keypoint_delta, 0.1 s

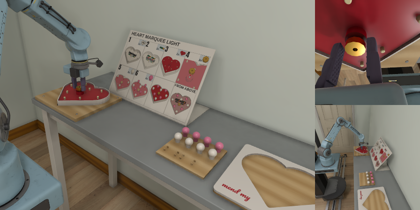R -285 443 952, 1 100 0, 88 -1 -48, 36. Base. Camera 1303, 3 47 88, 100 -6 0

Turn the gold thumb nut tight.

R504500505492500479505500523 B500500500
